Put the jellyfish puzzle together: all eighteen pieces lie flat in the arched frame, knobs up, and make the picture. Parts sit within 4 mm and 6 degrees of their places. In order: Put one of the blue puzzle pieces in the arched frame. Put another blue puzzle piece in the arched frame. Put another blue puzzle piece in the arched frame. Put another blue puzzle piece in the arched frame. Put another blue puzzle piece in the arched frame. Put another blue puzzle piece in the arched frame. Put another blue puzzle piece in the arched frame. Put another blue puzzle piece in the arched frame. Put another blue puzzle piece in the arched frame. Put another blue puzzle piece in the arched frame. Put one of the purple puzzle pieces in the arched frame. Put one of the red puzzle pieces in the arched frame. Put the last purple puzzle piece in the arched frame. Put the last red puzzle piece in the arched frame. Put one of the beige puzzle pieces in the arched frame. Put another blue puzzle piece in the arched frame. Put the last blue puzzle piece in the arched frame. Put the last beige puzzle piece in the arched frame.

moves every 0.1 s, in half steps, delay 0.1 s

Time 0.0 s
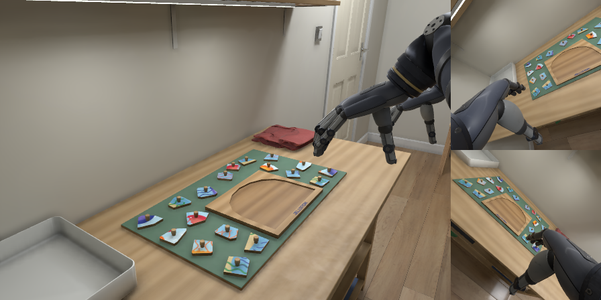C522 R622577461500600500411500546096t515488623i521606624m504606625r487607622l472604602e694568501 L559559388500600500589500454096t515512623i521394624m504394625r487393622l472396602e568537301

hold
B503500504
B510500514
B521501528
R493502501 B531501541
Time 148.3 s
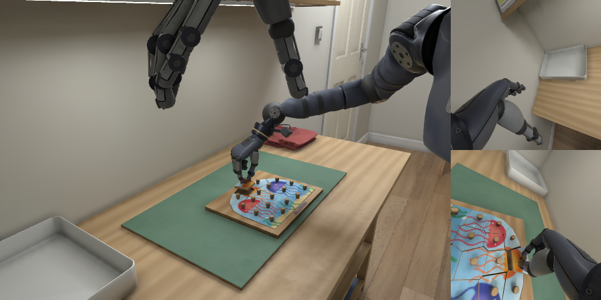C522 R516622487500600500410500457001t515535625i516558626m507544566r490541559l478541553e613552499 L503516324500600500599500511096t515512623i521394624m504394625r487393622l472396602e559494257

R498510496
R500506500
R500502500
hold
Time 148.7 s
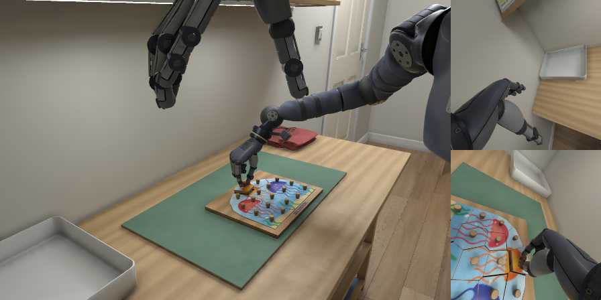C522 R516624487500600500410500456001t515535625i516558626m507544566r490541559l478541553e612553498 L503516324500600500599500511096t515512623i521394624m504394625r487393622l472396602e559494257

R500500500
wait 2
R500502500
R500506497
R500510497
R500512500
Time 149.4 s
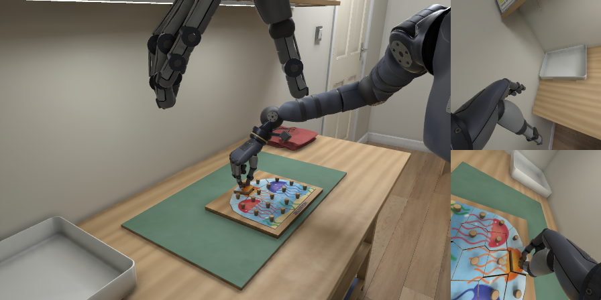C522 R516625486500600500410500456001t515535625i516558626m507544566r490541559l478541553e612554498 L503516324500600500599500511096t515512623i521394624m504394625r487393622l472396602e559494257

R500510503
R502508504t501506498i501494498
R500506503t500502499i500498499
R500504500t500499500i500501500
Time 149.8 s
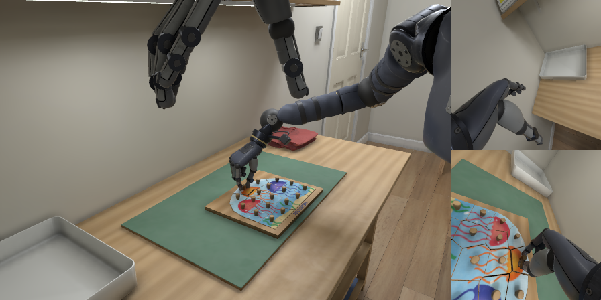C522 R516627487500600500410500456002t515535625i516558626m507544566r490541559l478541553e611555497 L503516324500600500599500511096t515512623i521394624m504394625r487393622l472396602e559494257

Rt500498500i500502500
Rt500497500i500504500
Rt500496500i499505500
Ri499506500m500499503r500500502l500499502
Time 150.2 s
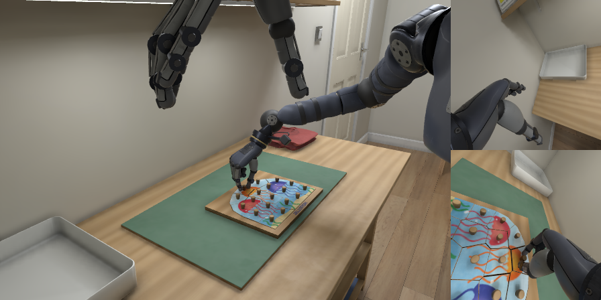C522 R516627487500600500410500456006t515531625i516561626m507544566r490541559l478541553e611555497 L503516324500600500599500511096t515512623i521394624m504394625r487393622l472396602e559494257

Ri499506500m500500505r500498503l501498503
Rm500500505r500498504
Rt500501500m500500505l501499503
R499502499i499501500m500500502r500500502l500500502
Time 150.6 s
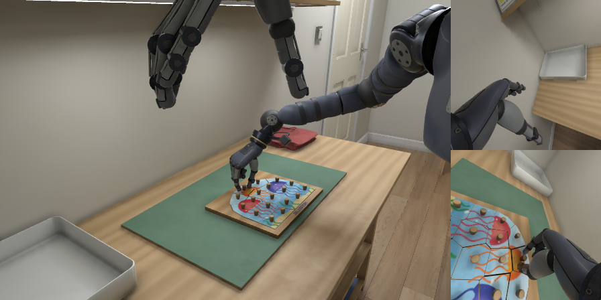C522 R516627487500600500410500456010t515529625i515566626m507543572r490539563l479539557e611555497 L503516324500600500599500511096t515512623i521394624m504394625r487393622l472396602e559494257

Rm500500502r500500502l500500502
Rt500501499i499499499
Ri500498500l500500501
Rr500501501l500500501
R501494499t500497500i500501500
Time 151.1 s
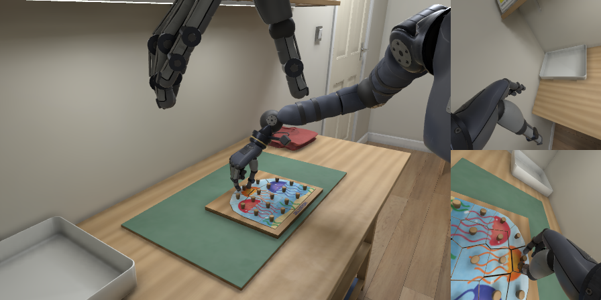C522 R515628487500600500410500456009t515530624i515565625m507543574r490540565l479539559e611555497 L503516324500600500599500511096t515512623i521394624m504394625r487393622l472396602e559494257

R503482500i500502500
R506472503
R513466507
R529464513t500492500i500508500
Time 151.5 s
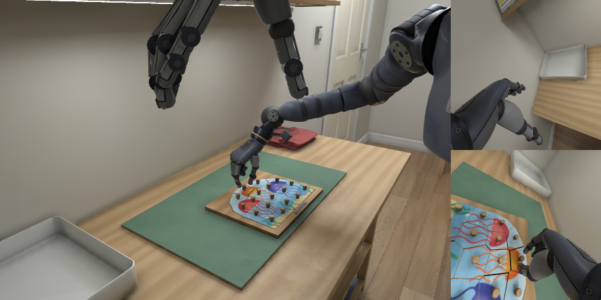C522 R517622487500600500410500456013t515527624i515566625m507543574r490540566l479539559e614553498 L503516324500600500599500511096t515512623i521394624m504394625r487393622l472396602e559494257

R548464519500498500500t500483500i500517500
R566466525t500482500i500518500
R581466530500496500500
R588466534e579516461
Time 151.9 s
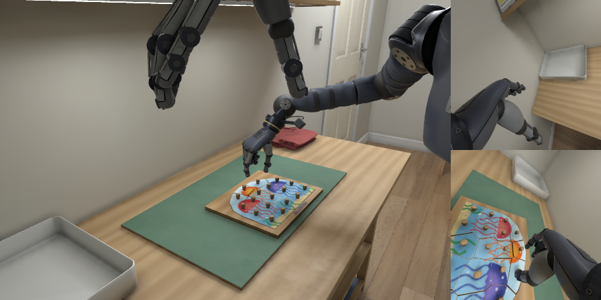C522 R531615493500600500411500454039t515510624i515584625m507543574r490540566l479539559e627549497 L503516324500600500599500511096t515512623i521394624m504394625r487393622l472396602e559494257

R588470534499496499500e573540444
R588474534499496499500e563540441
R589478536501496499500e554530447
R589480536501496499500e544526449
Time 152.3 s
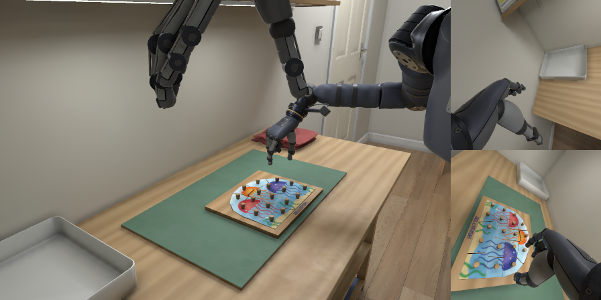C522 R550608501499600501412500452042t515508624i515585625m507543574r490540566l479539559e642556484 L503516324500600500599500511096t515512623i521394624m504394625r487393622l472396602e559495257

R589480536499496499500e535528450
R589482536499496499500e529518459
R589484536499496499500e524514465
R584484533499496499500e519510471
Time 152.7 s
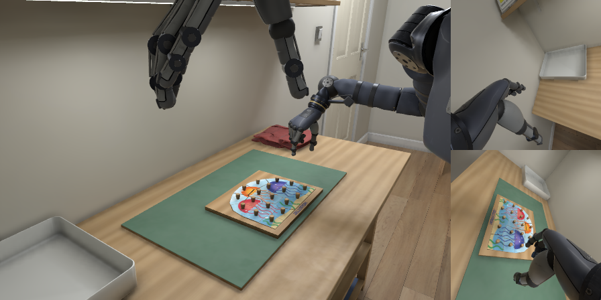C522 R570604509499600501414500449042t515508624i515585625m507543574r490540566l479539559e650561475 L503516324500600500599500511096t515512623i521394624m504394625r487393622l472396602e559495257

R575486528499496499500e518500481
R560490523500496497500e514498488
R545494516e502508489
R529496510e495512490
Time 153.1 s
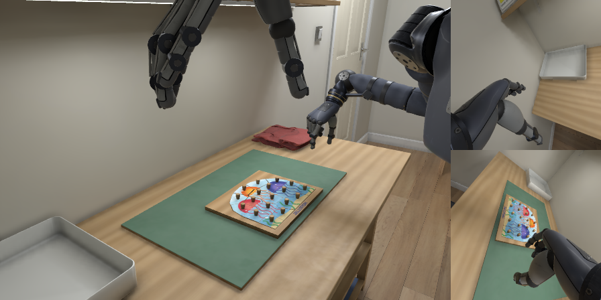C522 R584601514500600500415500447042t515508624i515585625m507543574r490540566l479539559e652562471 L503516324500600500599500511096t515512623i521394624m504394625r487393622l472396602e559495257

R516498506e497506497
hold
R501500501
hold
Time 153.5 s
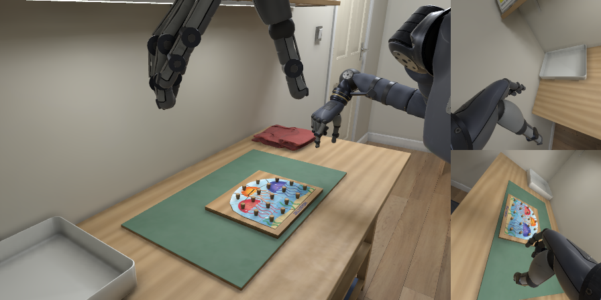C522 R586601515500600500415500447042t515508624i515585625m507543574r490540566l479539559e652563470 L503516324500600500599500511096t515512623i521394624m504394625r487393622l472396602e559495257

hold
hold
hold
hold
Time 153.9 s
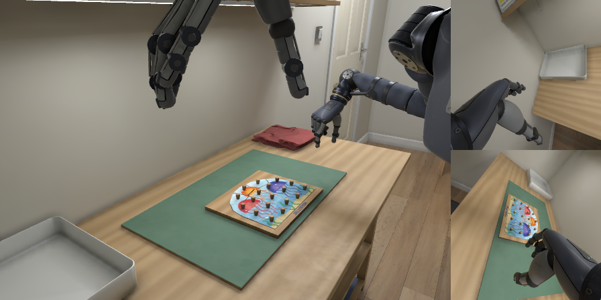C522 R586601515500600500415500447042t515508624i515585625m507543574r490540566l479539559e652562470 L503516324500600500599500511096t515512623i521394624m504394625r487393622l472396602e559495257

hold
hold
hold
hold
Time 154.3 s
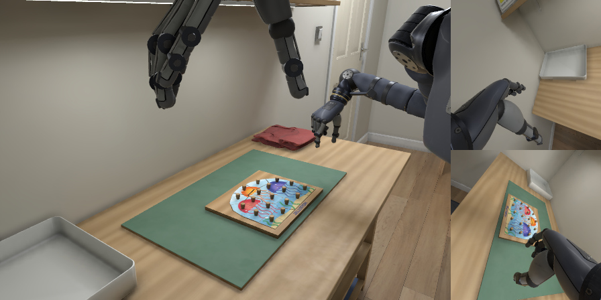C522 R586601515500600500415500447042t515508624i515585625m507543574r490540566l479539559e652562470 L503516324500600500599500511096t515512623i521394624m504394625r487393622l472396602e559495257

done
